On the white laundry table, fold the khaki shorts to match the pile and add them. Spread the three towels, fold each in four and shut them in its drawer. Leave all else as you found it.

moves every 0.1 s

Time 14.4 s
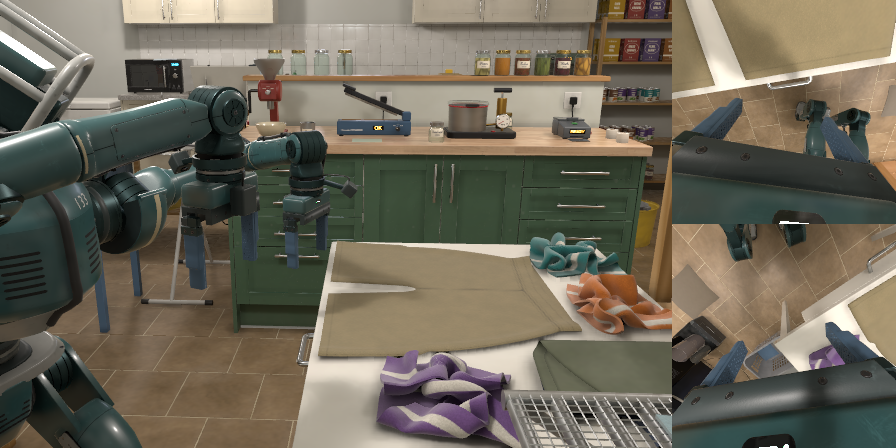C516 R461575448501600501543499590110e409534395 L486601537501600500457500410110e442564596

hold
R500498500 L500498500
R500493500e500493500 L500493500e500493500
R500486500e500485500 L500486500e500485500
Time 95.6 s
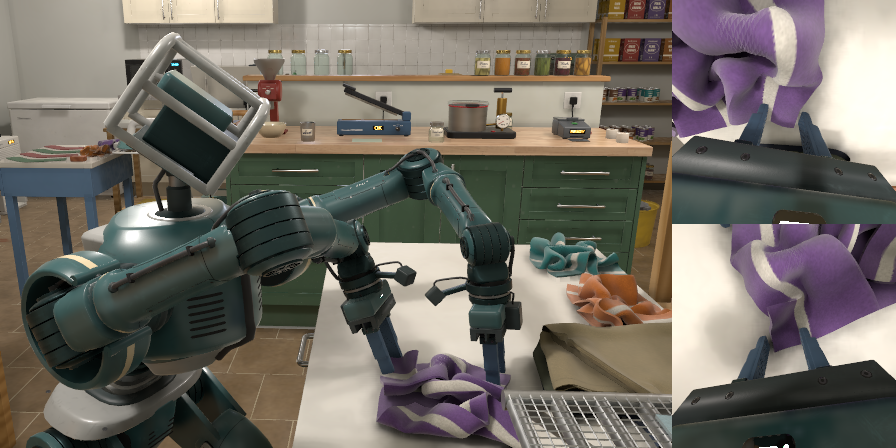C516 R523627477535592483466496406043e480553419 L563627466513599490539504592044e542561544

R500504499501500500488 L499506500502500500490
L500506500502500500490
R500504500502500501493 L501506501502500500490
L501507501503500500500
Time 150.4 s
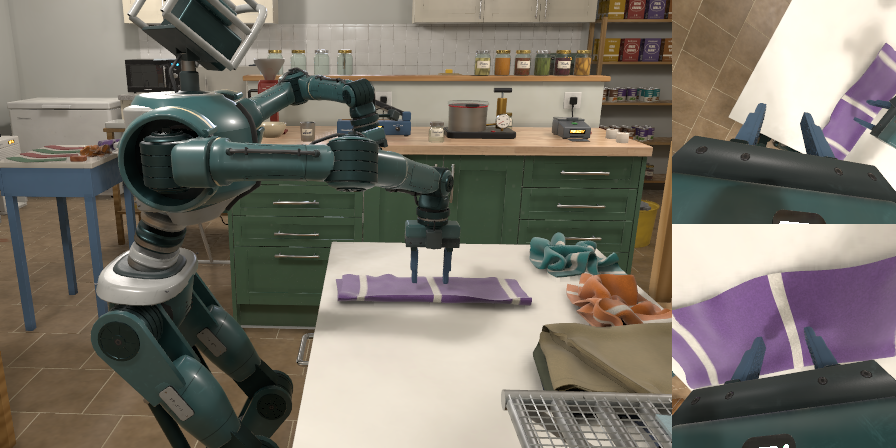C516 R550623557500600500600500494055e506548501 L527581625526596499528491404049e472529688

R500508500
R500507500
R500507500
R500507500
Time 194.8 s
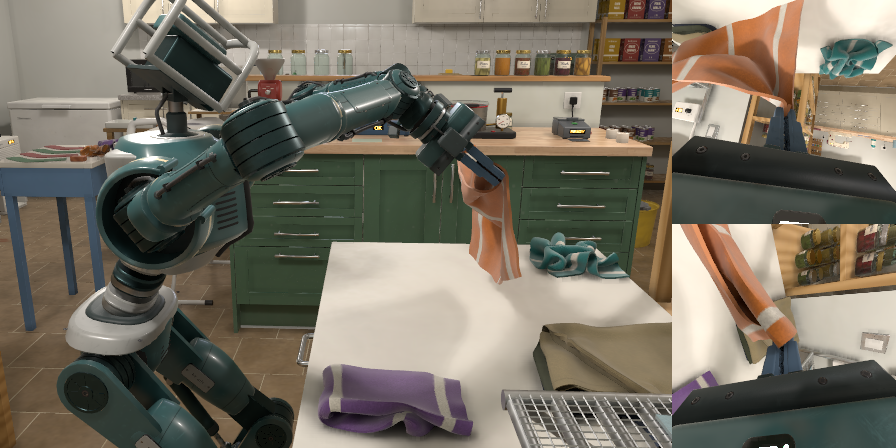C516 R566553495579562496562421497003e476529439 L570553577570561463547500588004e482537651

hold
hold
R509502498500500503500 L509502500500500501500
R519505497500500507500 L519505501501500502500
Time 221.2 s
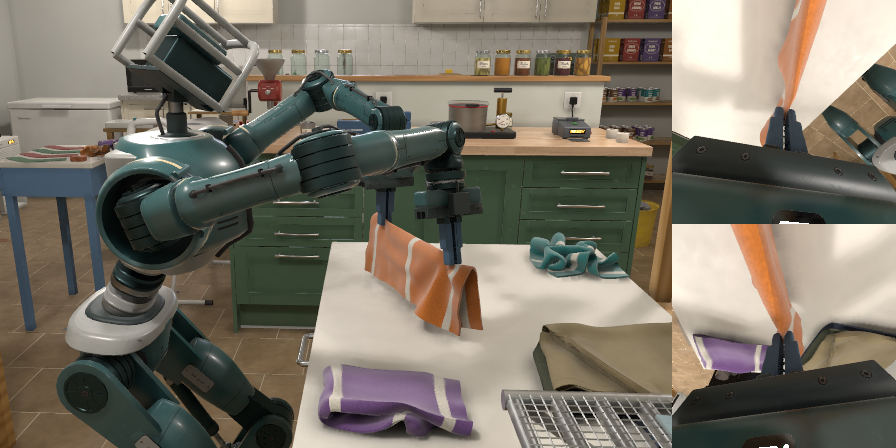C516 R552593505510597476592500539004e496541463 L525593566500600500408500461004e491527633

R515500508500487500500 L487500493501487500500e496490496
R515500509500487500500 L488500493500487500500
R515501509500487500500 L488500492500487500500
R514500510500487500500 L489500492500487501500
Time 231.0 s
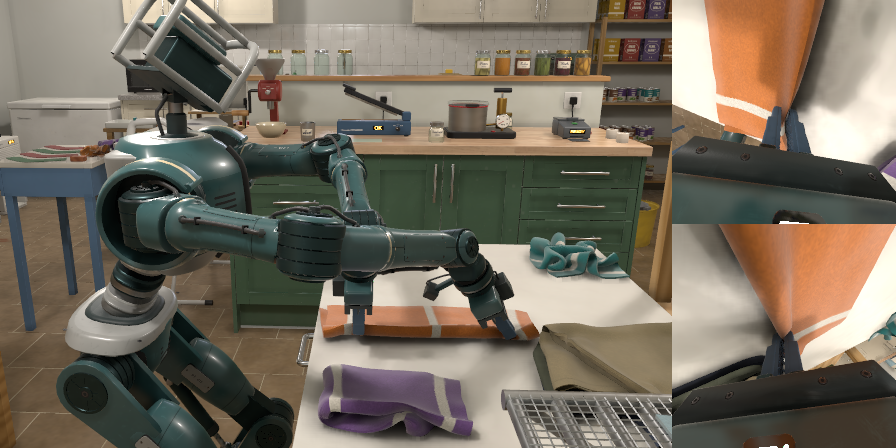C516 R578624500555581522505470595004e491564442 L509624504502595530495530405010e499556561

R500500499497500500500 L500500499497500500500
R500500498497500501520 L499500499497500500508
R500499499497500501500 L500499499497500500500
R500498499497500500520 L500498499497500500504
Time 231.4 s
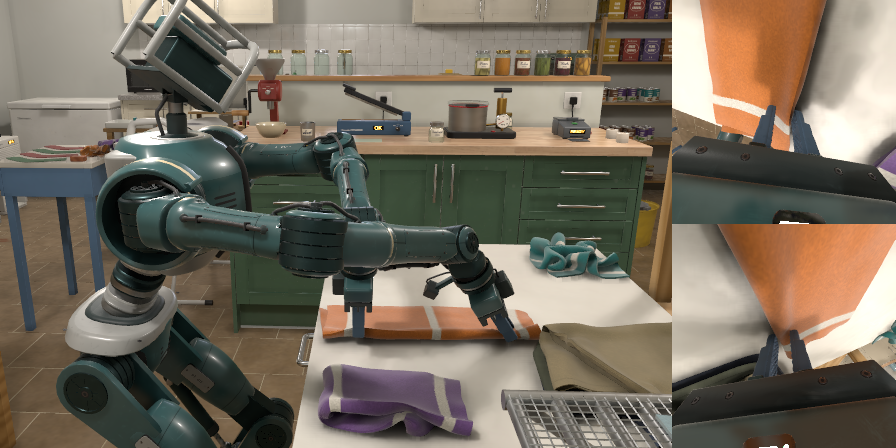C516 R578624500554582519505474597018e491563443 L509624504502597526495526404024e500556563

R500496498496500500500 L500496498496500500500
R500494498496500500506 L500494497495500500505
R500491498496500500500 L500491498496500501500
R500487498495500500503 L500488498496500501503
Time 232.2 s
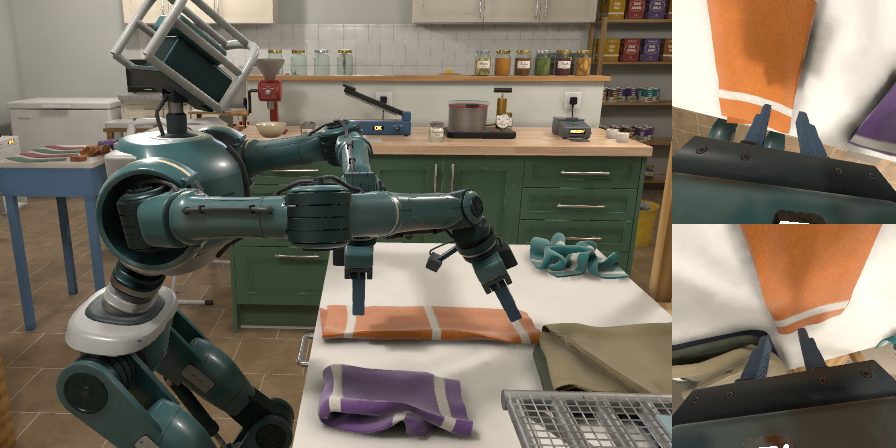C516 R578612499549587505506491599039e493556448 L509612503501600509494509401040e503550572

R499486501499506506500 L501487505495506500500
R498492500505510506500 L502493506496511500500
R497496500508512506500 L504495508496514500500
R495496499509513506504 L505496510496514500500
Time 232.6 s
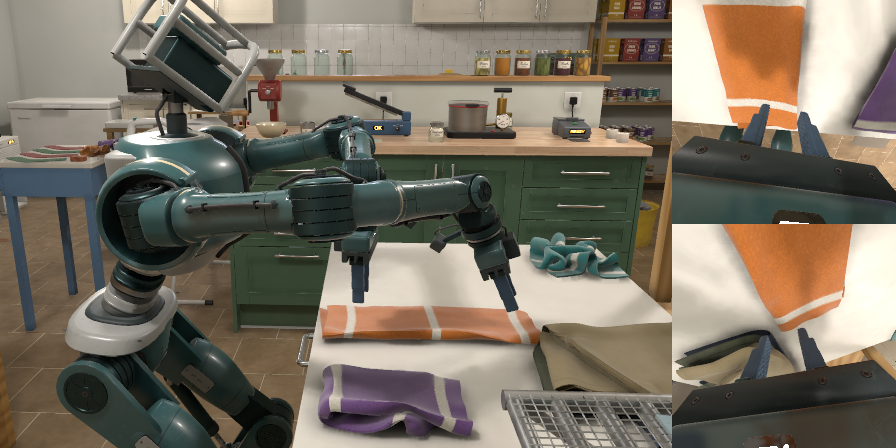C516 R577609499541591505522484596039e495554451 L511608506502600502477502403040e505549579

R494496499508513506500 L506496511497514499500e504497518
R494496498508512506503 L507496512497514499504e504498518
R493497499508512506500 L509497513496514500500e504500521
R492497499508513506500 L510498514496514500500
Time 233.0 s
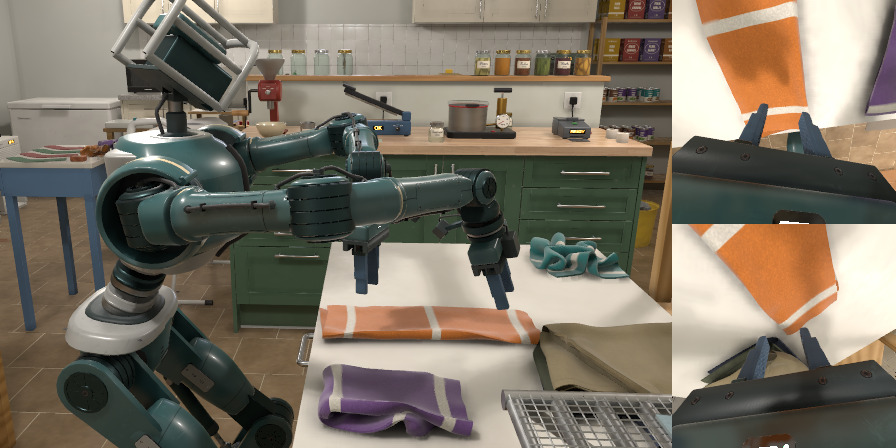C516 R574607499535593509539477589044e494554450 L514607511503600496459498409044e507549588

R491497499508513506500 L510497514497514500500
R491497498508512506503 L510497514497514500503
R490499498508512506500 L511498513496514499500
R490499500508513506500 L512499513496514499500
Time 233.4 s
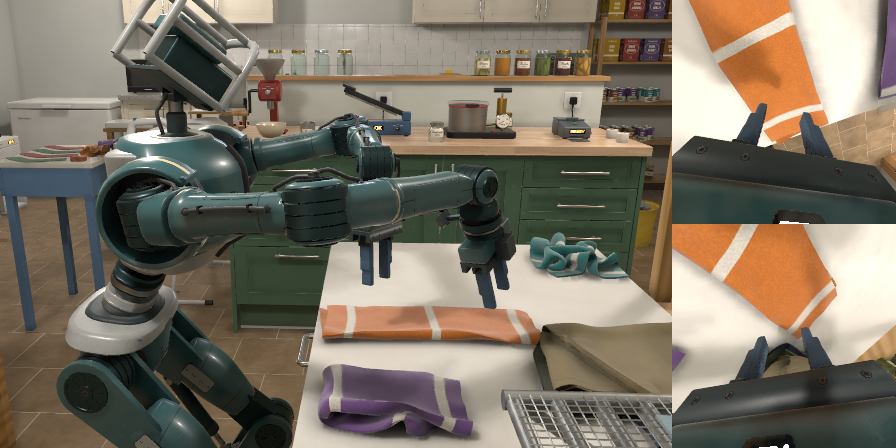C516 R569606498528595516560470574047e493554447 L519606518502599489438493422047e508550597

R490498500508513506500 L512499512496514500500
R490499500508512506500e495497493 L511499511496514500500
R490500500508512506500e495497493 L511499510497514500500
R490499501507512506503e496502493 L511499508497514499503
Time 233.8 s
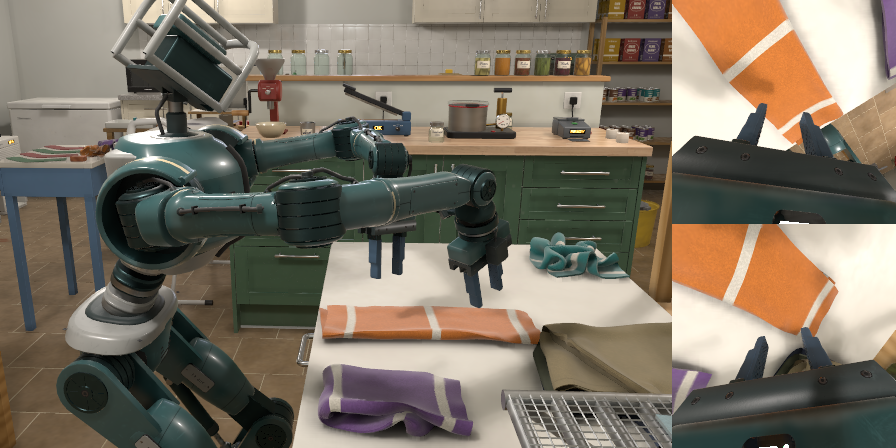C516 R565605498523595522575468557047e491553444 L524605523499599484422489438047e509553605

R490499501506513507500e496502494 L512500507497514498500
R489501502506513508503 L513500506497514497500
R488501503505512509500 L513500506497514497500
R487501503505512509500 L513501505497514497500
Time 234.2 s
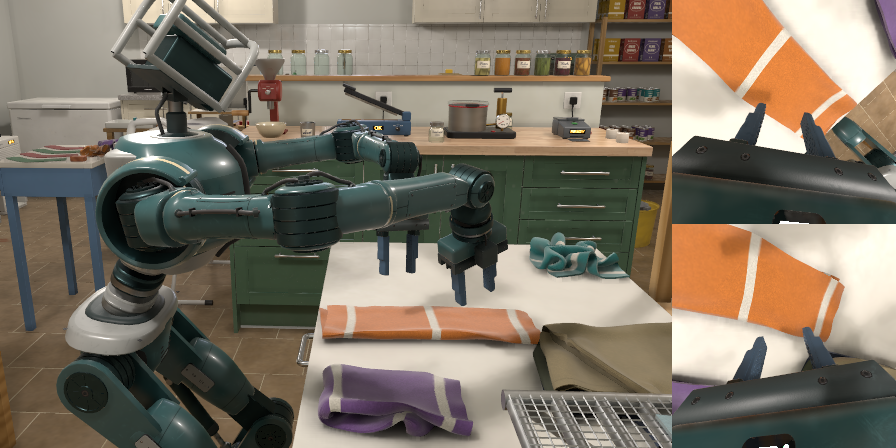C516 R560605499516595527588474539051e490554442 L530605526499598479410490457050e509556609

R486501504505513509500 L514502505496514496500
R485502505505513509500 L515501504496514496503
R485502506505512509500 L516501504497515496500
R485502506506512508503 L516503504497515497500
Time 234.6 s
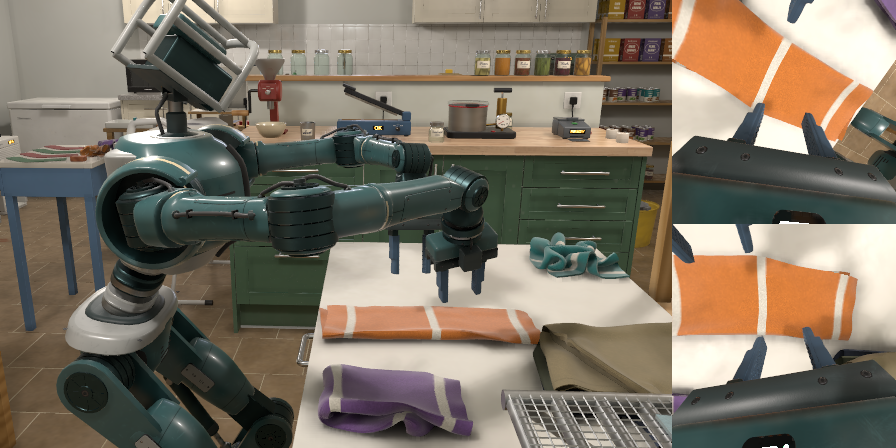C516 R553606502509594532597485519053e488555440 L536606527500597474402494479053e509559611

R484502507506513508500 L516503503497514497500e500502501
R484503507505513509500 L516503502497514496500e500501500
R483503508505513509500 L517503501497515496500e501505497
R484503508505511508500 L516503501497513497503
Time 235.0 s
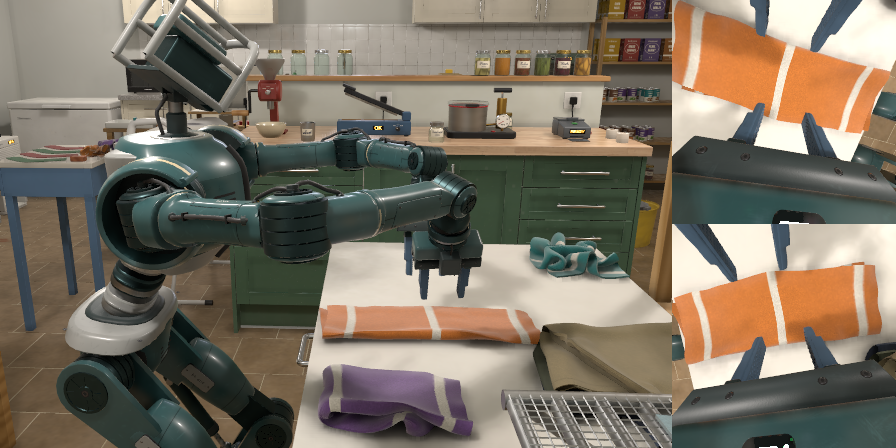C516 R546607505504592539600497498054e486556437 L544607528498595470400498501054e509561611

R490502505503507505500 L510502501498508498500
R497501501501502502500
hold
hold
hold
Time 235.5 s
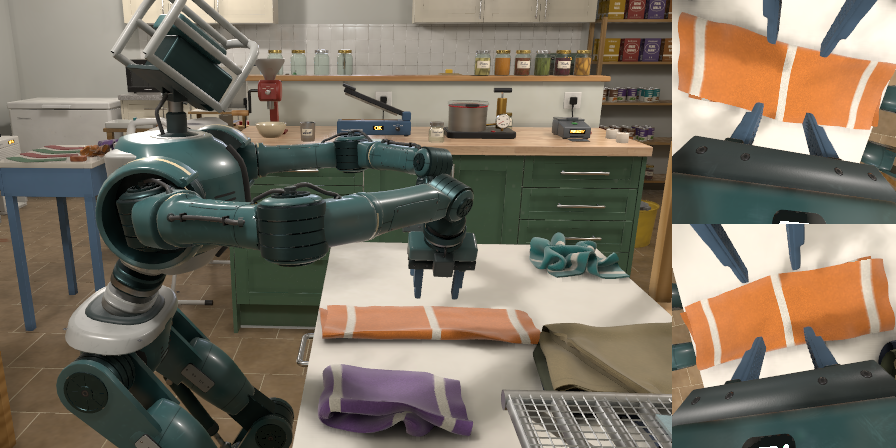C516 R544608506502591541600500494054e485556436 L545608529498595469400500506056e509562610

hold
R500511501 L499511499
R500522502500500500503 L498523498
R500527502 L497528498
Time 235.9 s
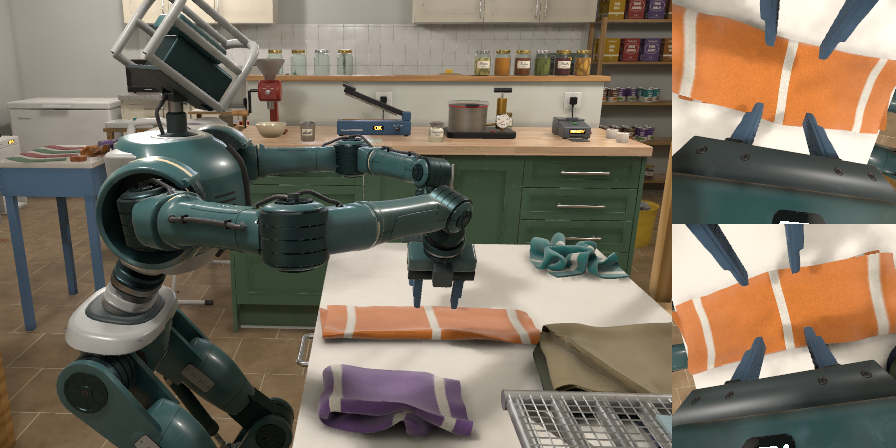C516 R544614506502591541600500495058e486559436 L545614528498595469400500505056e509565611

R500524501e502508501 L498524499
R500515501e501503501 L499515500
hold
hold
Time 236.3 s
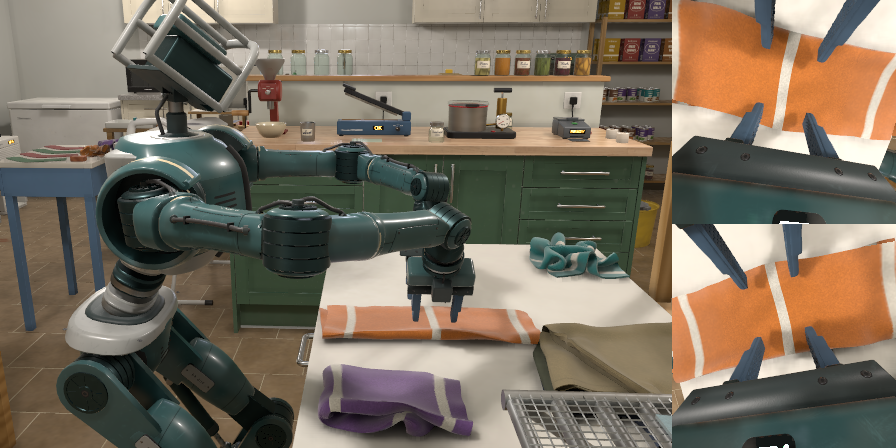C516 R544620507502591541600500495057e486561437 L544620528498595469400500505056e509568611

hold
hold
hold
R500503500 L500503500
R500507500 L500507500
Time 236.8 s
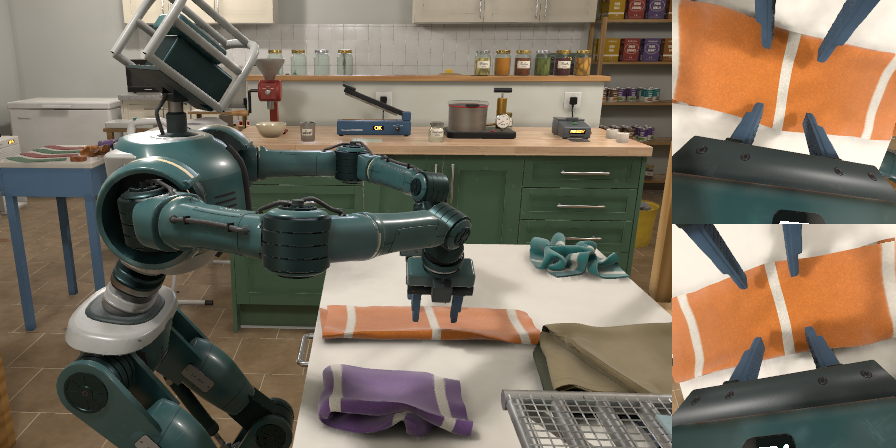C516 R544620507502591541600500494057e486561437 L544620528498595469400500505056e509569611

R500509500 L500509500
R500508500 L500508500
R500507500 L500507500
R500508500 L500508500
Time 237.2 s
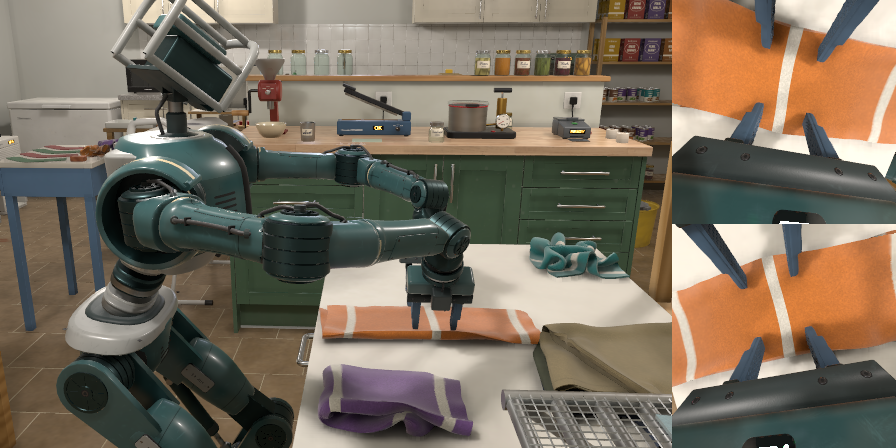C516 R544624507502591541600500494057e487562437 L544624528498595469400500505056e509570611

R500508500 L500508500
R500507500 L500507500
R499505500 L500504500
hold
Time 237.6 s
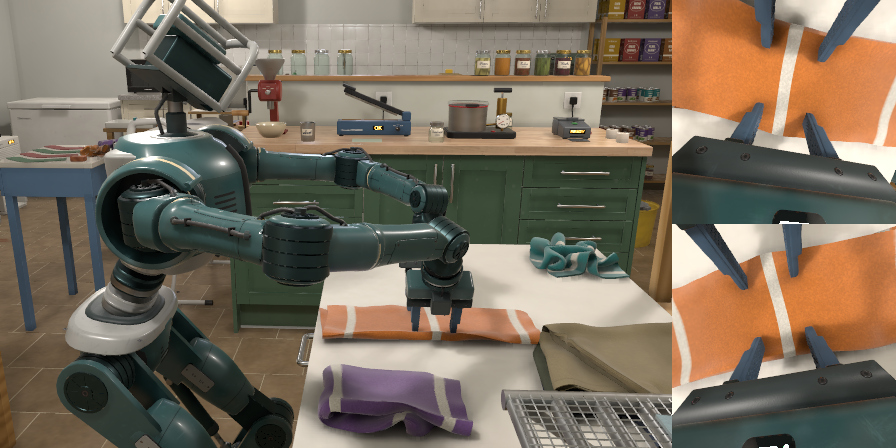C516 R544625507503591541600500494058e487563437 L544626528498595469400500505056e509572611

L500502500
hold
R500504500500500501493 L500502500500500500494
hold
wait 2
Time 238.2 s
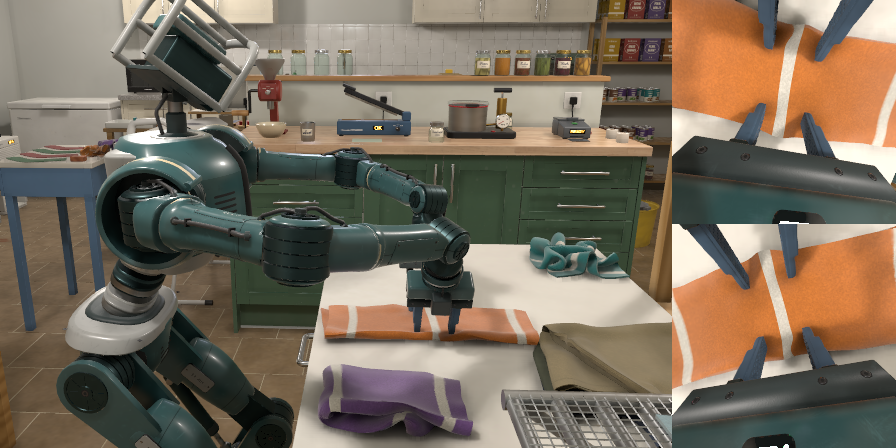C516 R545626507502591541600500494051e487564437 L544626528499595469400500505050e509572611

R499503500500500500493 L500502500500500500494
hold
hold
hold
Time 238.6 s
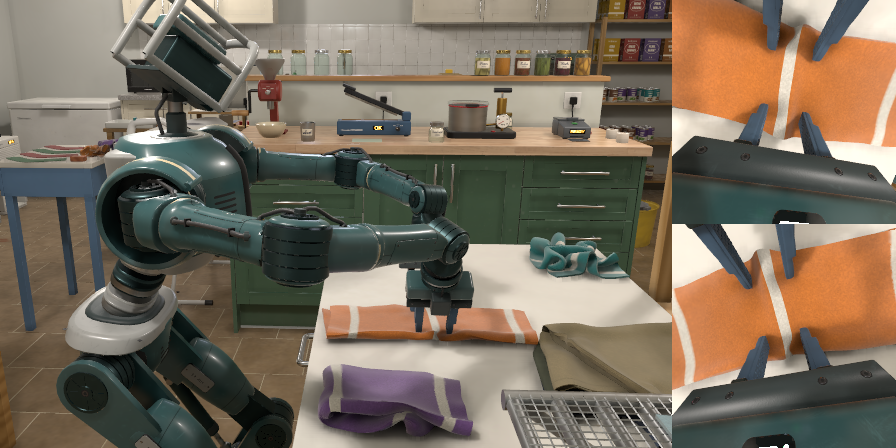C516 R544626507503591541600500494044e487564437 L544626528499595469400501505045e509572611

R500503499499500501493 L500502500500500501493
hold
hold
R500503500500500500500
R500503500500500500494 L500502500501500500494
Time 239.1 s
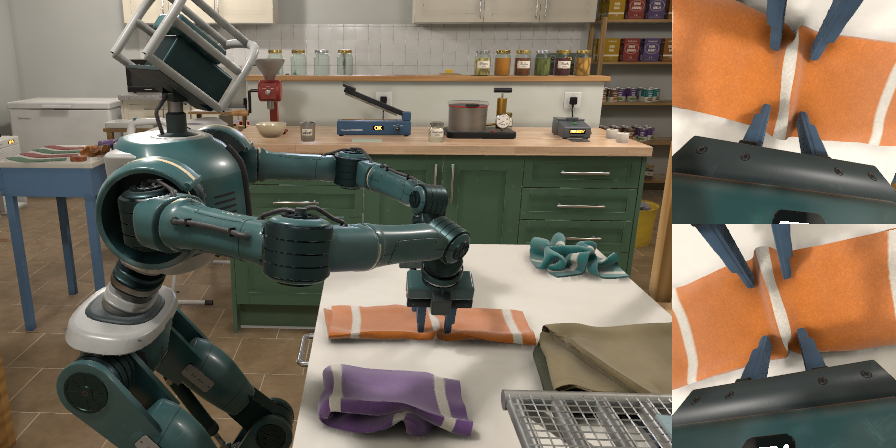C516 R544626507502591541600500494037e487564437 L544626528498595468400500505038e509572611

hold
hold
hold
R499503499500500500493 L499502500500500501493
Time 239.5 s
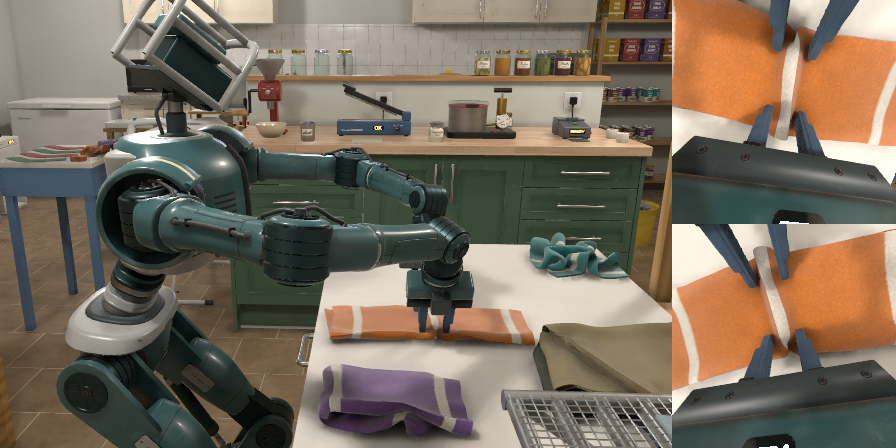C516 R544626507503591541600500494028e487564437 L544626528499595469400500505028e509572611

hold
hold
R500503500
R500503500499500501493 L500502501500500500493
hold
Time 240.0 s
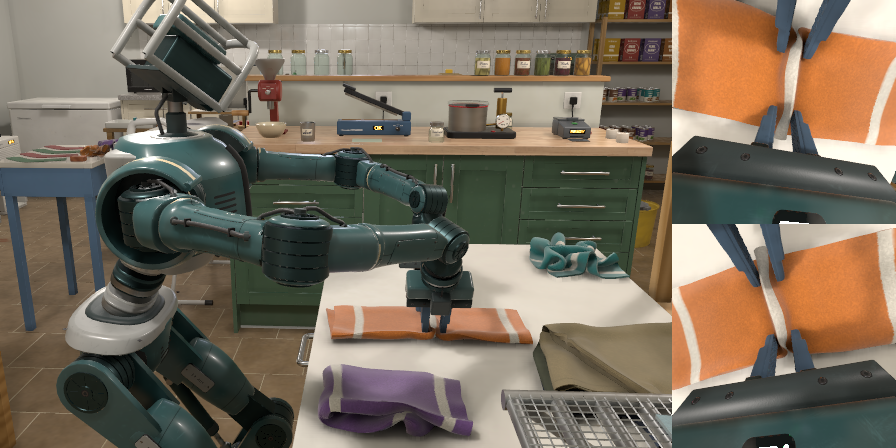C516 R544626507503591541600500494021e487564437 L544626528498595469400500505021e509572611

L500502500
hold
R500503499500500500493 L500502500500500501494
hold
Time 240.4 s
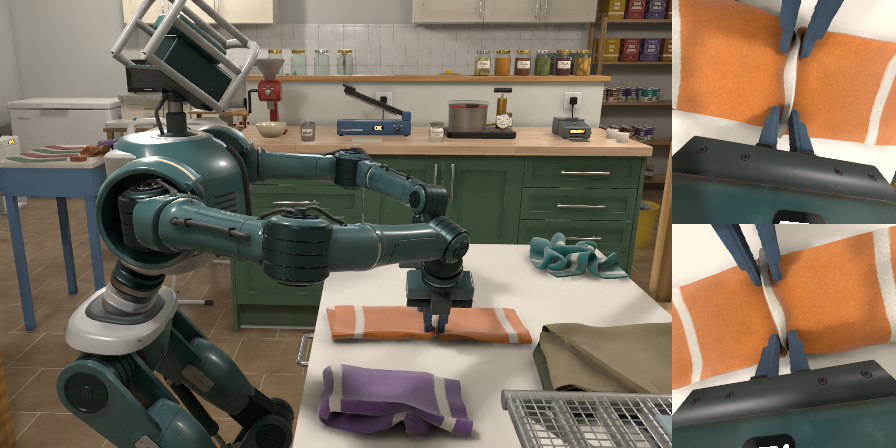C516 R545625507503591541600500494014e487564437 L544626528498595469400500505015e509572611

hold
hold
R499503499500500501494 L500502500501500500493
hold
hold
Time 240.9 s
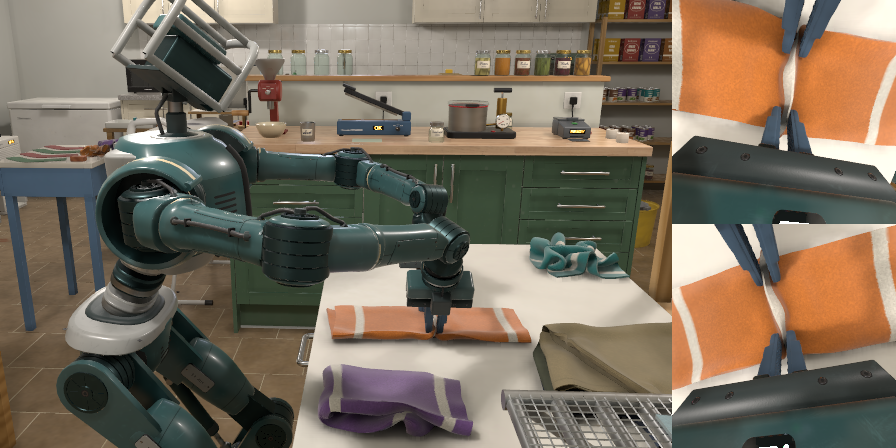C516 R544625507502591541600500494009e487564437 L544626528498595469400500505011e509572611

R499503500499500500495 L500502500500500500495
R499503499499500500495 L500502500500500500495
L500502500500500500495
R500503499 L500502500500500500495
hold
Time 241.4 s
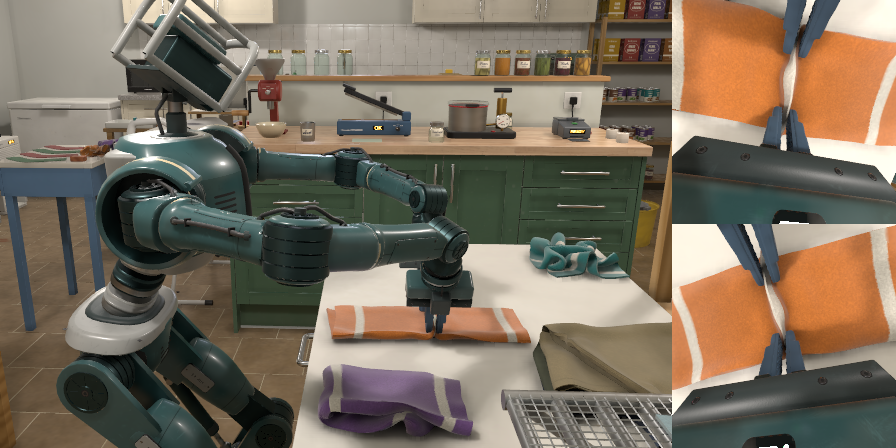C516 R544625507503591541600499494007e487563437 L544626528499595469400500505008e509572611

hold
R500496499500499501500 L500495500
R500488499 L500487500501499501500
R500483500500499500500 L500482501e501487499
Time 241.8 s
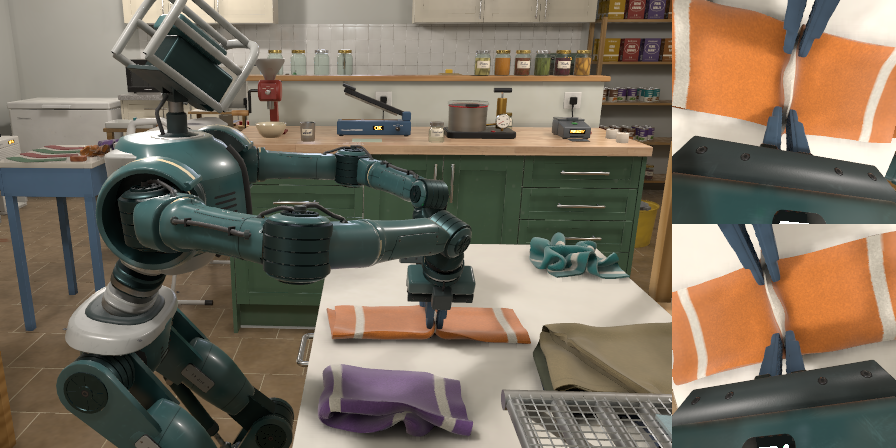C516 R544623507502591541600500495007e487563437 L544623528498595469400500505008e509571611

R499482500500498500500 L500480500500498500500
R500481500 L501480500
R500481500500499500500 L500481500500499500500
R500480500 L500480500
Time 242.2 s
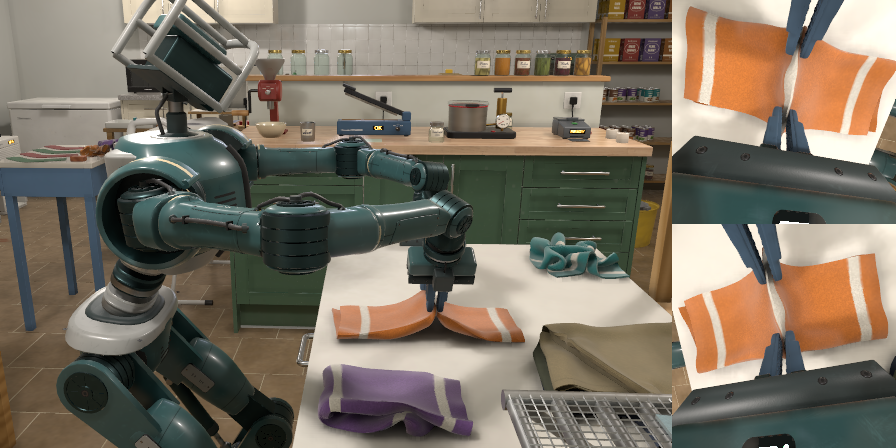C516 R544614507501591541600500497007e486559437 L544614528499595469400499502008e509566611

R500479500 L501478500
R500478499 L501477500
R501477499 L500477500
R501477500e500487503 L500477500
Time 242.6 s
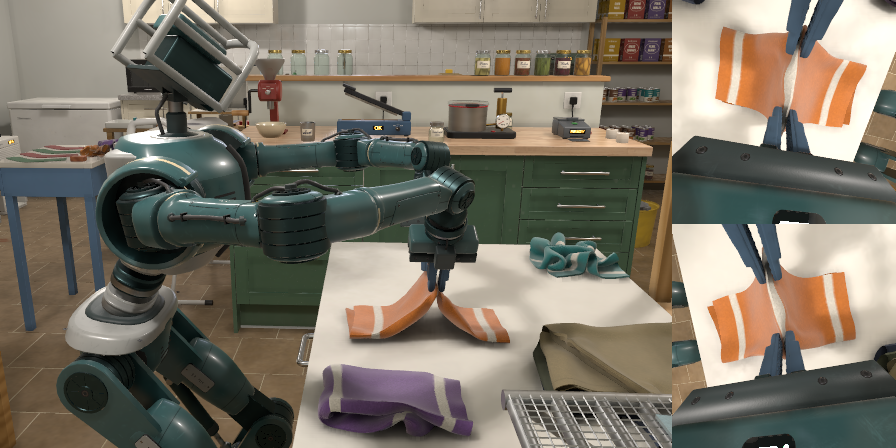C516 R544605506501591541600500497007e486556437 L544605528499595469400499502008e509561610

R501477500 L501476500e499486498
R500476499 L501477499e498484498
R500477499 L501477499e499488496
R501478499 L501479499e499491496
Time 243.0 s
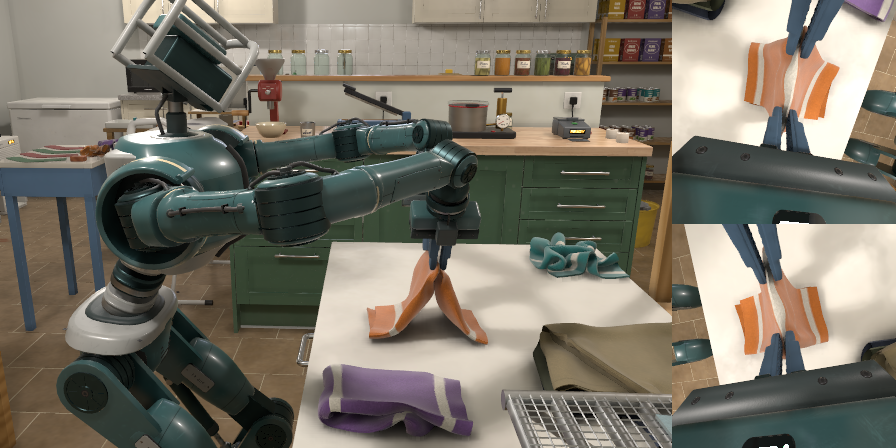C516 R544593506501591541600500498007e485550438 L545593527499595469400499503008e509555609

R502479499 L501480499500499499500e499488496
R503481498499499498500 L503480498500499497500
R504482496499499496500 L504481496500500496500
R506482493500500496500 L506482493500500496500
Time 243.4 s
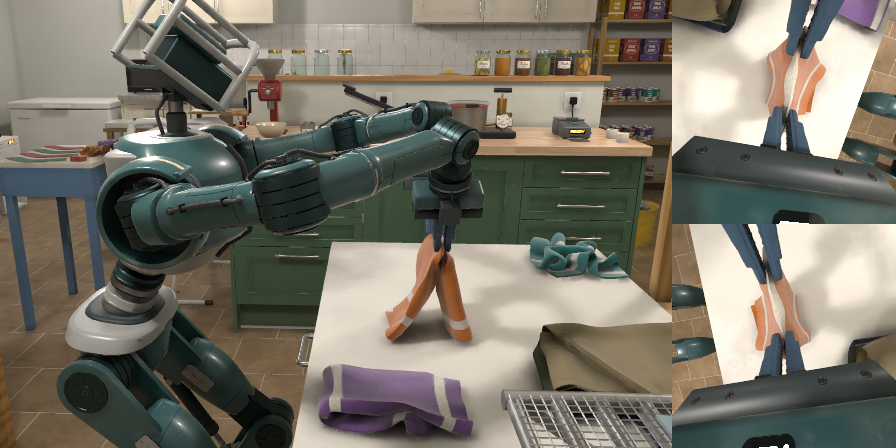C516 R546586505503591540600497498007e485547439 L546585526502595469400503502008e508551607

R508483490500500496500 L508483490500500495500
R509485488500500495500 L510484489500500495500
R510486489500500495500 L510486489500500495500
R506491493 L506491493
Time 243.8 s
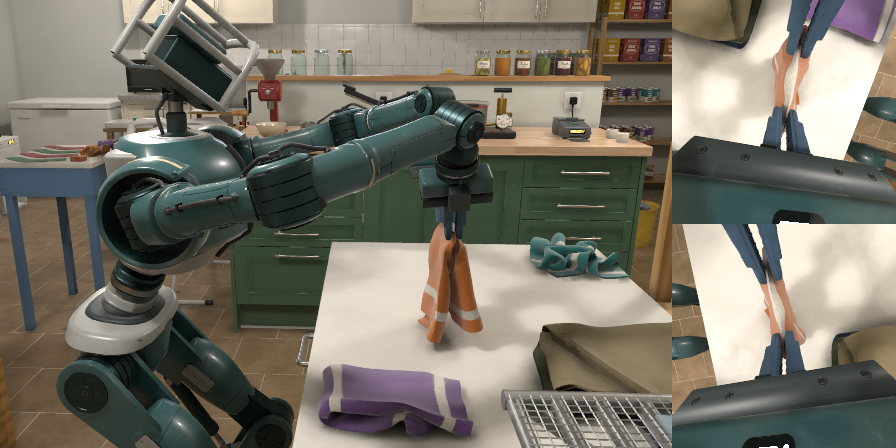C516 R550578500510591541599490498006e484545438 L550578521509595469401510502008e508547600

hold
R500500500
hold
hold
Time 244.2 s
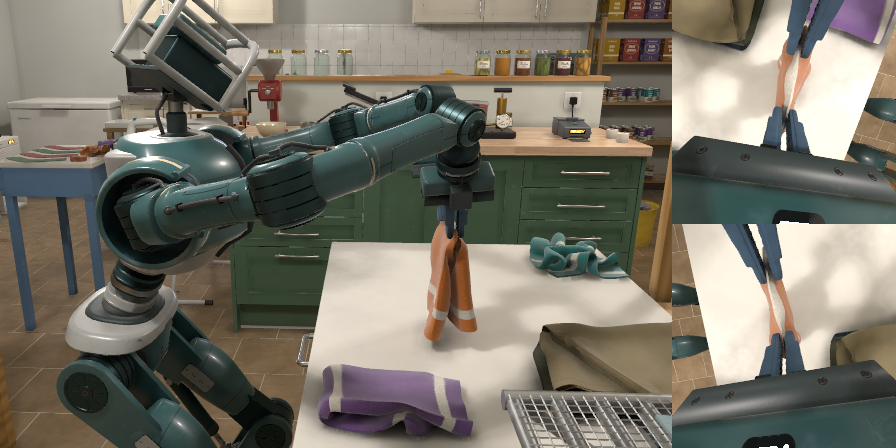C516 R550578500510591541599490498006e483544438 L550578521509595469401510502008e507546600

hold
hold
hold
hold
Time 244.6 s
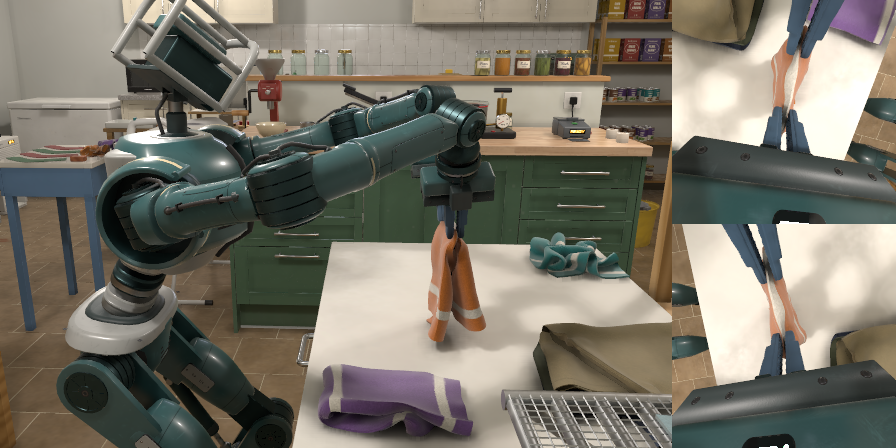C516 R550578500510591540599490498006e483544438 L550578521509595469401510502008e507546600

hold
hold
L500500500
hold
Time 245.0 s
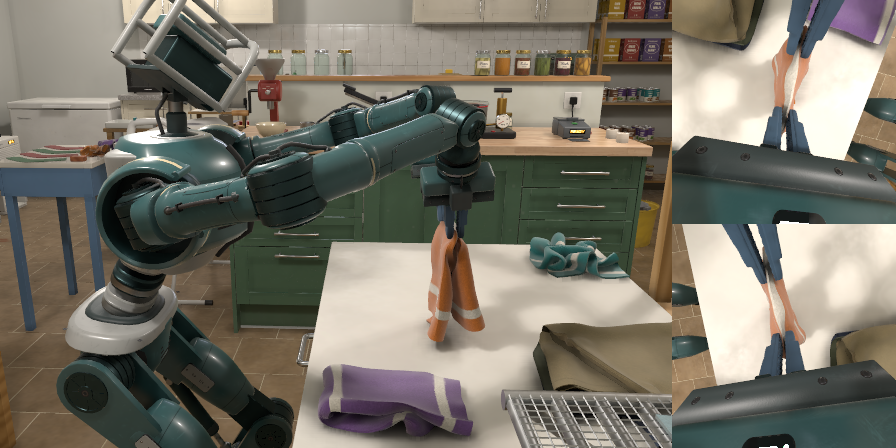C516 R550578500510591540599490498006e483544438 L550578521509595469401510502008e507546600

R501500500
R502500502 L501500502 B499498500
R502500503 L503500504 B498497500
R503500504 L504500504 B497495500
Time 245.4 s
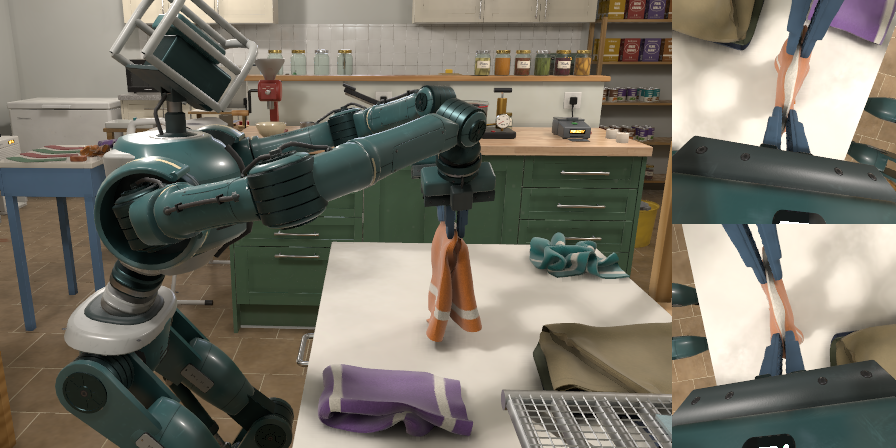C516 R550578500510591540599490498006e484544438 L550578521509595469401510502008e507546600

R505500506 L505499506 B496494500
R506500507 L506499507 B494492501
R506499508 L507500508 B493491501
R507499509 L507500509500500499500 B493490500
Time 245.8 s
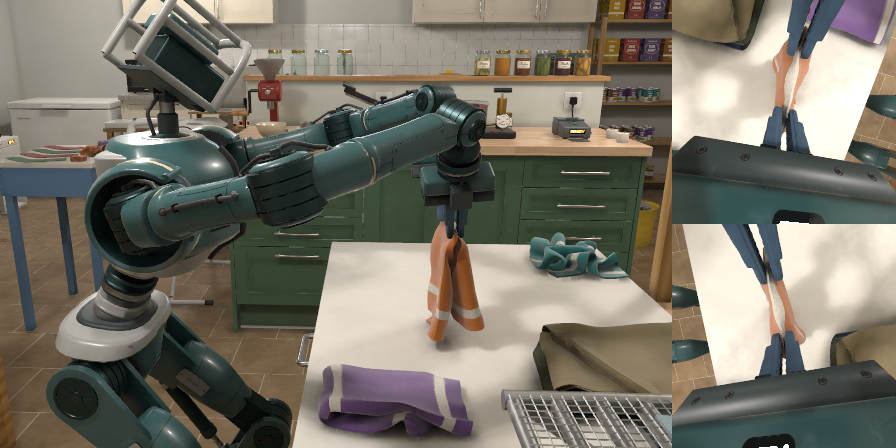C516 R550578500510591540599490498006e484544438 L550578521509595469401510502008e504547598

R508500510 L508500510 B492490500
R509500510 L509500511 B492489501
R509500511500500499500 L509499512 B491488501
R510500511 L510500511 B491487500
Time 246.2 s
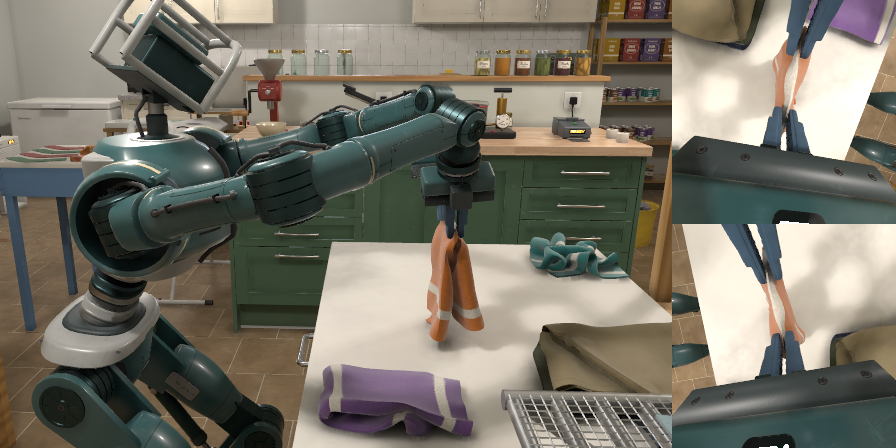C516 R550578500510591541599490499006e483544439 L550578522509595469401510502008e500547595

R510500511 L510500511 B491487500
R509500512 L510500512 B491487501
R509500512 L510500512 B491488501
R509500511 L509500511 B491488500
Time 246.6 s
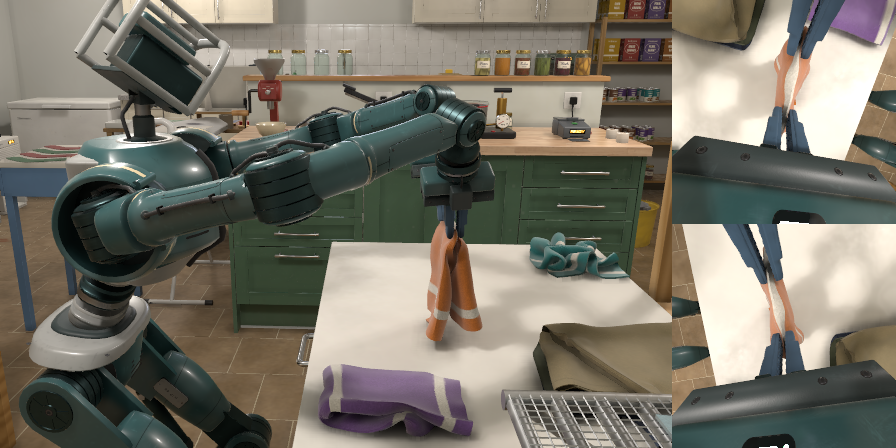C516 R550578500510591541599490499006e482544440 L550578522509595469401510502008e496548591

R509500510 L509500511 B491489500
R508500510 L508500510e499497503 B492489501
R507499509 L507500509 B493490501
R507500508 L507499508 B494491500
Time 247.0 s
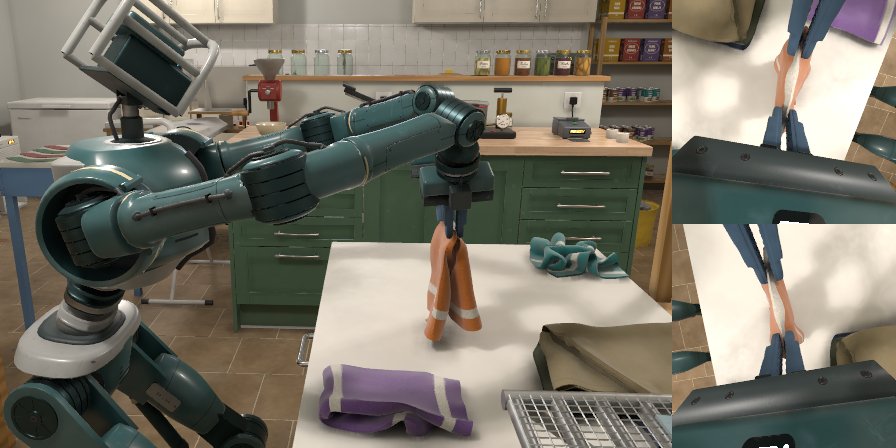C516 R550578500510591541599490499006e481544441 L550578522510595469401510501008e492547587

R506500506500501499500 L506500507 B495493500
R505500505 L505500506 B495494500
R503500504 L504500504 B496496500
R502500503 L502499503 B498497500
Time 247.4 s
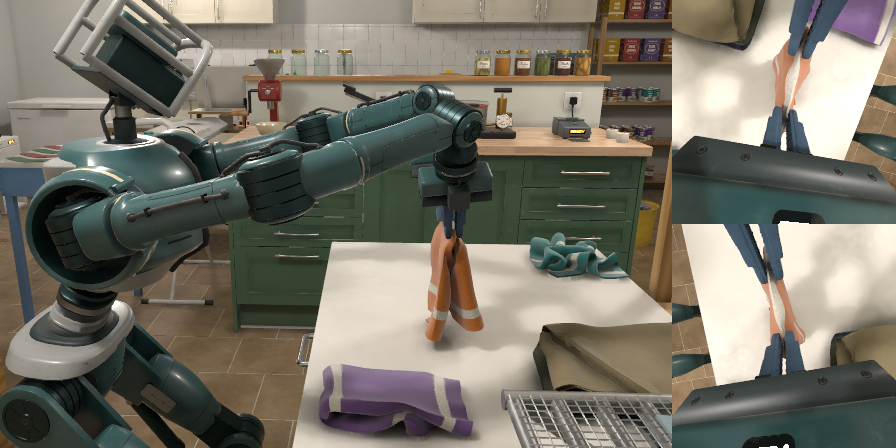C516 R549578500511591541599489498006e480544442 L550578521509595469401510501008e490548585

hold
hold
hold
hold
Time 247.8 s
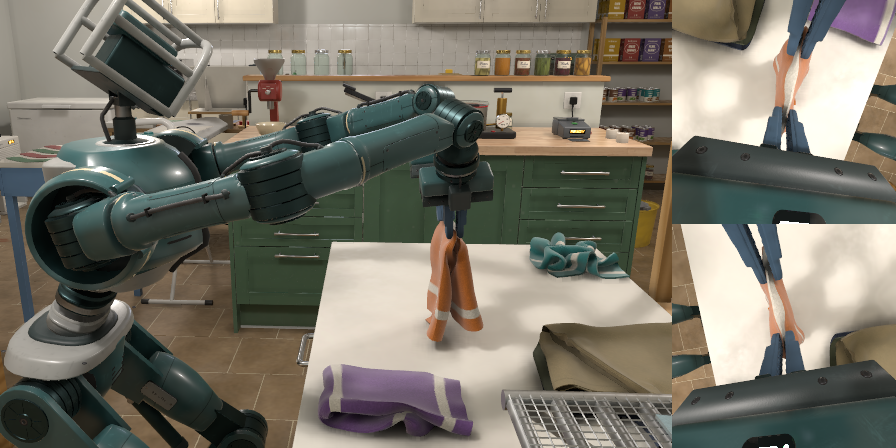C516 R550578500511591541599489498006e480544442 L550578521509595469401510501008e490548585

hold
R500500500
hold
hold
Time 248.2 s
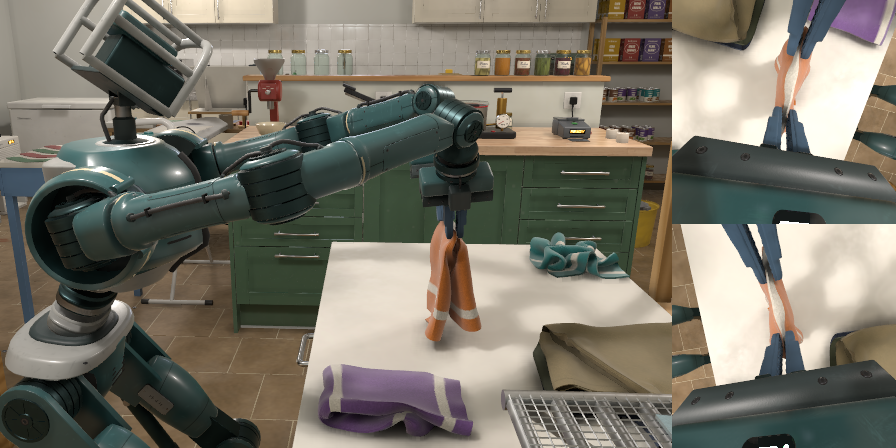C516 R550578500511591541599489498006e480544442 L550578521509595469401510501008e490548585

hold
R505502500500500498500 L505502500500500497500
R509503500500500495500 L510504499500500495500
R508504500500500494500 L509505500500500494500
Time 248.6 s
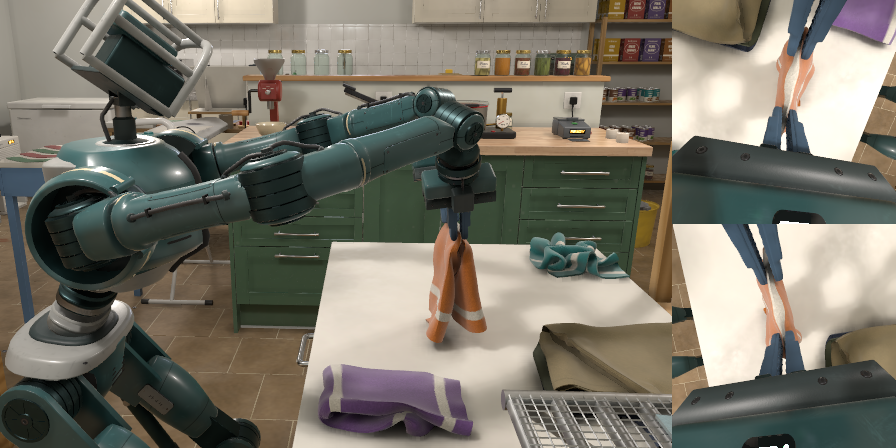C516 R552579500515590541599485498006e480545442 L553579521514594469401515501008e490548584

R505505500500500495500 L505505499500501494500
R500505500500500497500 L500505500
R495505500500500498500 L496505501500500498500
R491505500 L491505501
